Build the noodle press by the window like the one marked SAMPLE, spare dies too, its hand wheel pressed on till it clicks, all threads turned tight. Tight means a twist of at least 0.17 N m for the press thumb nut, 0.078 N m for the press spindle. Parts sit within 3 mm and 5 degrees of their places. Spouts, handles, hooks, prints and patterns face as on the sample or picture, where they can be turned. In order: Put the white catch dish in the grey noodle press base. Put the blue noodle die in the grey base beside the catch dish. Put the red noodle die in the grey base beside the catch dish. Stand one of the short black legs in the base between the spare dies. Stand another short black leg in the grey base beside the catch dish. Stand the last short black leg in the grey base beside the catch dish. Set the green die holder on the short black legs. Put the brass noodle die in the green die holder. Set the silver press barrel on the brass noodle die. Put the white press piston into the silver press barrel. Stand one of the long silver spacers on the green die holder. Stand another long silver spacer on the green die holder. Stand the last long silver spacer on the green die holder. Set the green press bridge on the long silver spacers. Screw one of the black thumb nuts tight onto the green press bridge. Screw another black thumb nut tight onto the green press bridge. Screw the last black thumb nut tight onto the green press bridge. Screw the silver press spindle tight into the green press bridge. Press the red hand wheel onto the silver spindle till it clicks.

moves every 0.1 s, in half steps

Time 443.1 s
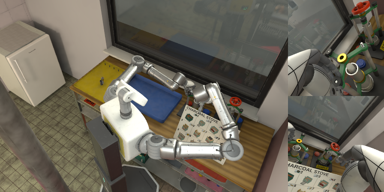C548 R595789491500600500581500558104t509490633i525612635m506613635r489613631e607766400 L586844571499600501408499460020t516464633i525428635m507427635r489456566e481789598

L500498498498604498500t500491497r500499497
L498498496498602500500t500490497r500499497
L498498496498596500500t500489497i500505499r500499497
L500498496500592500500t500489497i500504499
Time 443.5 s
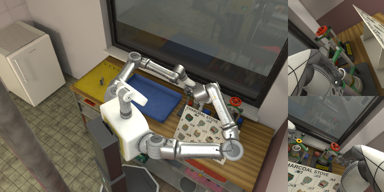C548 R595789491500600500581500558104t509490633i525612635m506613635r489613631e607766400 L586844571499600501405499532020t516465633i525429635m507428635r489455562e478783600

L501496494500594500500t500489497r500499498
L499496492500598500500t501488497
L499498492498602500500t501488496m500503498
L499498492498604502500t501487496
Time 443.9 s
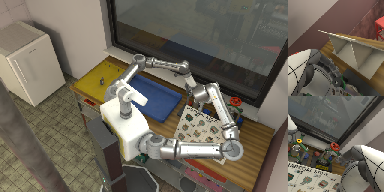C548 R595789491500600500581500558104t509490633i525612635m506613635r489613631e607766400 L587844571501600501447500585020t516467634i526430635m507430635r489454560e488787595

L497496490500606502500t501488496
L497496490502604502500t501489497i499502499m500502499e616498418
L497496490502588504500t500495499i500501500m500501500e608490415
L495496489502568504500t500499500i500499500m500499500e583490427
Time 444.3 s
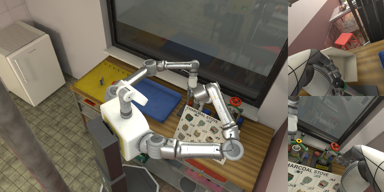C548 R595789491500600500581500558104t509490633i525612635m506613635r489613631e607766400 L587844571502600499516501599022t515469634i525431635m507430634r489454560e508788582

L495498489502540502500t500499499e550498451
Lt500498499i500498500m500498500
Li500498500m500498500
Lt501497499i500497500m500497500
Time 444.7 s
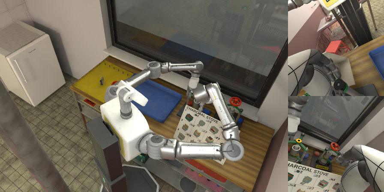C548 R595789490500600500581500558104t509490633i525612635m506613635r489613631e607766400 L587844570502600499532500595028t515473634i525429635m507428634r489454560e514787577

Lt501496499m500499500
L494498497502484502500
L494498499502462502500t501495499
L492498501502436502500t501494499
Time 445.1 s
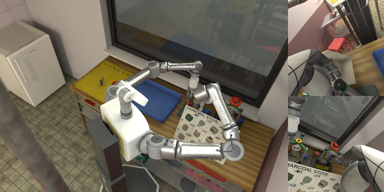C548 R595789490500600500581500558104t509490633i525612635m506613635r489613631e607766400 L587844570501600500520500598030t515474634i525427635m507427634r489454560e510788580

L492498501500414502500t501493499e417504563
L492498501500400500500e402496568
L490498501500396500500t501492499
L492498499498396498500
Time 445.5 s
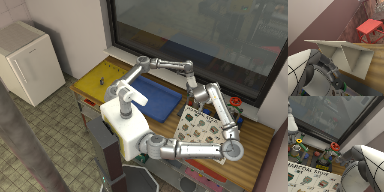C548 R595789491500600500581500558104t509490633i525612635m506613635r489613631e607766400 L587844571499600501455499589027t515471634i525427635m507427634r489454560e492786594

L494498497498398498500t501494499
L496498498498402498500
L496498496500408498500
Re502504504 L497498494500410498500t501497499e475520509
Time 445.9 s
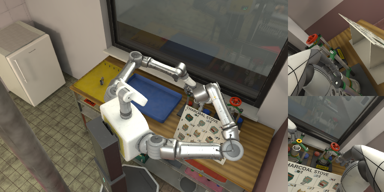C548 R595789490500600500581500558104t509490633i525612635m506613635r489613631e607766400 L586844571499600501408499538024t516468634i525427635m507427634r489454560e479781600

L497500494500406498500
L498500498500402498500t500499499m500501500
L498498498500398498500
L498498498502396498500t500501500m500502500
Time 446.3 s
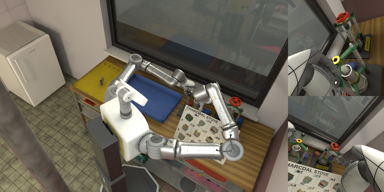C548 R595789490500600500581500558104t509490633i525612635m506613635r489613631e607766400 L586844570499600499404499471024t516467633i525427635m507426635r489454560e480788599

L498498500502396498500t499503501m500503500
L498498500502406498500t500502502i500501501m500499501r500503511e570516465
L496498500504424500500t500499501i500498500
L496496500504458500500t499500500i500499500m500501500
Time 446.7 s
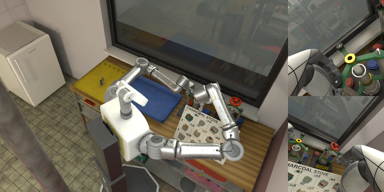C548 R595789490500600500581500558104t509490633i525612635m506613635r489613631e607766400 L586844570500600499442499419026t515469634i526426635m507425636r489457569e492792593

L496496500504504500500t500495498i500502499m500504498r500499501
L496498502502548500500t501489497i499507499m500508498r500500497
L496498502500580500500t501488497i499507499m500508498r500500497
L496496502500596500500t500491498r500500497e436482531
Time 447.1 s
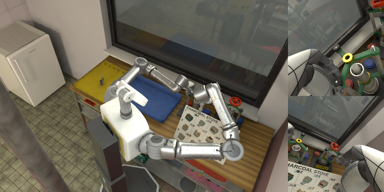C548 R595789490500600500581500558104t509490633i525612635m506613635r489613631e607766400 L586844570499600500423500436020t516465633i525428635m507427635r489457568e487792596

L496498500500602498500t500491497r500500497
L498498498498602498500t500491497r500500497
L498498498498602500500t500491497r500499497
L500496498498598500500t500490497r500499497
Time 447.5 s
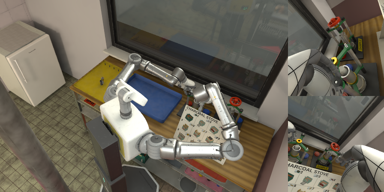C548 R595789491500600500581500558104t509490633i525612635m506613635r489613631e607766400 L586844571499600500400499505020t516465633i525429635m507428635r489456564e477786600

L500496496500594498500t500490497r500499497
L500498496500592498500t500489497
L501498494500596500500t500489497r500499498
L499496494500602502500t500488497
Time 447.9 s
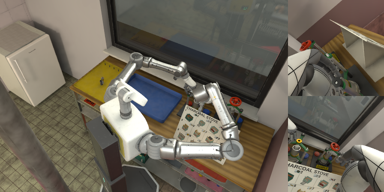C548 R595789491500600500581500558104t509490633i525612635m506613635r489613631e607766400 L586844571501600501426500567020t516466633i525430635m507429635r489455561e482784598

L499496492500604502500t500488496i500503499r500498499
L499498492500606502500t501487496e609516438
L497496490500606502500t501488497i500502500m500503499e615504424
L497496490500602502500t500490498i500501500m500502499e616500412
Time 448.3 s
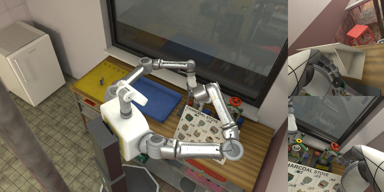C548 R595789491500600500581500558104t509490633i525612635m506613635r489613631e607766400 L587844571502600500492500600021t516467634i525431635m507430635r489453560e501788588

L497496490502584504500t500496499m500501500e598498414
L495498489504562504500t500499500i500499500m500499500e578496428
L493498491504534504500t500499499
L492498495502514502500t500498499i500498500m500498500
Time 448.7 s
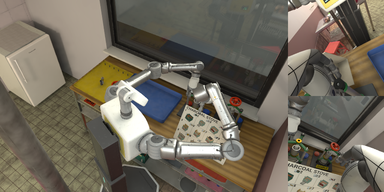C548 R595789490500600500581500558104t509490633i525612635m506613635r489613631e607766400 L587844570501600499536500593026t515472634i525430635m507430635r489453560e515787576

Lt501497499i500498500m500498500
L492500499502500502500t501497499i500498500m500497500
Lt501496499i500499500m500498500
L494498497
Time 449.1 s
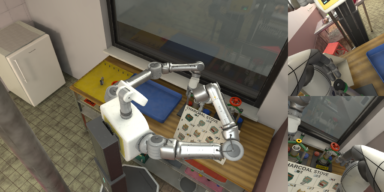C548 R595789490500600500581500558104t509490633i525612635m506613635r489613631e607766400 L587844570501600499538500593029t515473634i525428635m507427635r489453560e515787575

Lt501495499i500501500
L494498499502496502500t501494499
L494498499502480502500
L494498499500458500500t501493499
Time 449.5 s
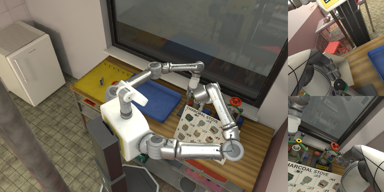C548 R595789490500600500581500558104t509490633i525612635m506613635r489613631e607766400 L587844570500600500532500595028t515473634i525429635m507427635r489453560e514787576

L492498501500430500500
L490498501500408500500t501492498e410506573
L490498501500396500500e400498571
L490498499500394500500e401486562
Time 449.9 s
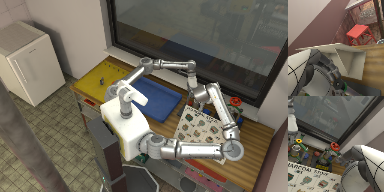C548 R595789491500600500581500558104t509490633i525612635m506613635r489613631e607766400 L587844571500600501472499596027t515471633i525429635m507427635r489453560e497787591

L492498497498394500500t501493499
L494498497498396498500
L496498498498400498500
L496498496500406498500
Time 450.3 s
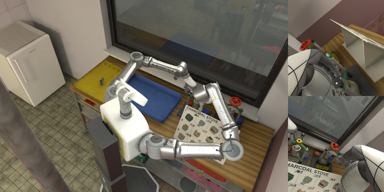C548 R595789490500600500581500558104t509490633i525612635m506613635r489613631e607766400 L586844571499600501414499552024t516468633i525429635m507427635r489453560e480781599

Re502504504 L497498494500406498500e477526510
L497498494500400498500t501497499
L498500498500396498500t500498499
L498498498500394496500
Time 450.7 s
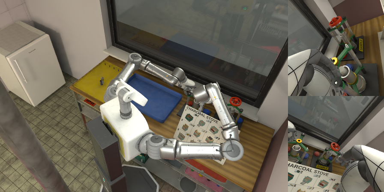C548 R595789490500600500581500558104t509490633i525612635m506613635r489613631e607766400 L586844570499600499401499484023t516466633i526429635m507426635r489453560e478787600

L498498500502394498500t500501500
L498498500502394498500m500502500
L498498500502394500500t500503501e585506457
L496498500504394500500t499504501i500498500m499500500r500502505e588494451
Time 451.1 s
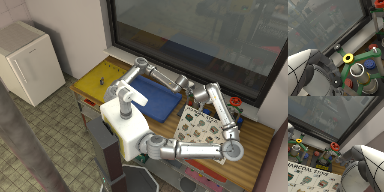C548 R595789490500600500581500558104t509490633i525612635m506613635r489613631e607766400 L587844570500600498439499421024t516468633i526428635m507426635r489453560e491791594

L496496500504408500500t500500501m500499500r500504511
L496496500504430500500t500498501r500503510e561488460
L494496501504456500500i500499500e539478474
L494496501t501497500
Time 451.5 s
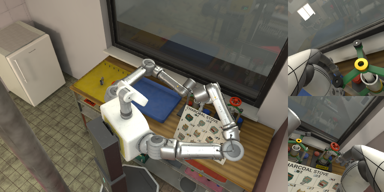C548 R595789490500600500581500558104t509490633i525612635m506613635r489613631e607766400 L586844570501600500486500401026t516468634i526426635m507425635r489457571e503789586

Lt501496500i500499500
L498498502500500500500
Lt500498499i499501500m500502500
L498498502500516500500t501486495i499507499m499508498r500500498
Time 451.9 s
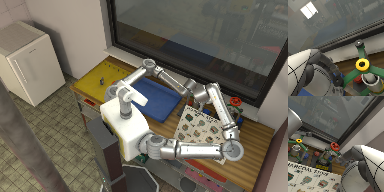C548 R595789490500600500581500558104t509490633i525612635m506613635r489613631e607766400 L586844570500600500488500401024t516466634i526425635m507425635r489457571e503788586

L498498502500538500500t502476491i498512497m499512496r500500497
L496498502500550500500t502476491i499512497r500500497
L498496502500554500500t502473489i499513496m500510496r500500497e461488526
L498496502500556500500t503473488i499514496m500510496r500500497
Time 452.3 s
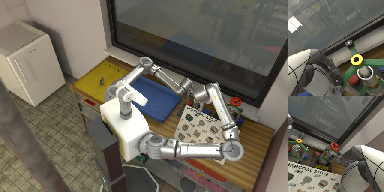C548 R595789490500600500581500558104t509490633i525612635m506613635r489613631e607766400 L586844570500600500457500410019t516463633i526427635m506429634r489457568e497787591

L500496500500556498500t502474489i498513496m500509496r500500497
L500496500500556498500t503471487i498514496m500510496r500499497
L500496500498556498500t503471487r500499497
L502496498498556498500t503471487r500499497e464492518
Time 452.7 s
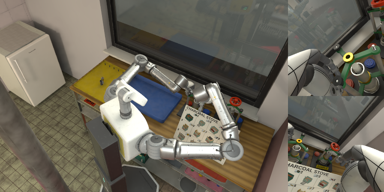C548 R595789490500600500581500558104t509490633i525612635m506613635r489613631e607766400 L586844571500600501425500434018t516463633i526427635m506430634r489456564e487786596

L502496498500556498500t502471487r500499497
L502496496500554500500t502471487
L502496496498554500500t502471487r500499499
L503496494498556498500t502471487i498515496r500498499
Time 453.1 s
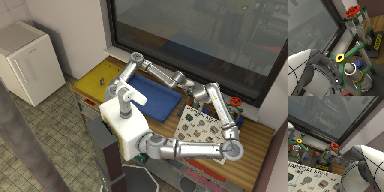C548 R595789491500600500581500558104t509490633i525612635m506613635r489613631e607766400 L586844571499600501405500468018t516463633i526427635m506430634r489455561e480783599

L503496494498556498500t502471487
L503496492498556500500t502471487
L503496492500556500500t502471487e502470498
L503496490500556500500t502471487
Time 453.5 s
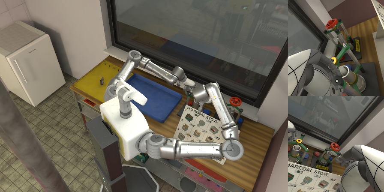C548 R595789491500600500581500558104t509490633i525612635m506613635r489613631e607766400 L586844572500600501400500508018t516463633i526427635m506430634r489453560e477779600

L503496490500556500500t502471487
L503496490498546500500t502471487
L501496488498530500500t502470487
L501496488498522500500t502470487i498514496
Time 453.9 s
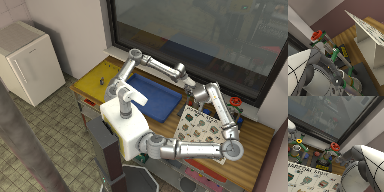C548 R595789491500600500581500558104t509490633i525612635m506613635r489613631e607766400 L586844572500600500408500538018t516464633i525428635m506430634r489453560e479776599

L501496488500520500500t502470487
L499496488500518500500t502470487
L498498496500498500500t502470487
Lt502470487
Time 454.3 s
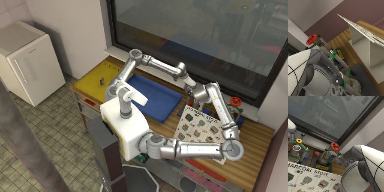C548 R595789491500600500581500558104t509490633i525612635m506613635r489613631e607766400 L586844572500600500411500546018t516464633i525427635m506430634r489453560e479777599

Lt501470487m500509497
Lt501470487
Lt501470487
L499498494500502500500t501471487m500509496
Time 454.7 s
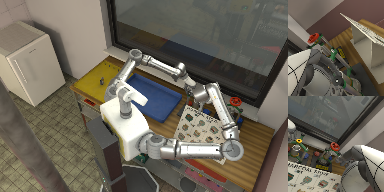C548 R595789490500600500581500558104t509490633i525612635m506613635r489613631e607766400 L586844572500600501410500544018t516463633i525427635m506430634r489453560e479776599

L499498494500514500500t501471487
L499498494500526500500t501471487
L499498494500522500500t501471487
Lt501471487i498515495
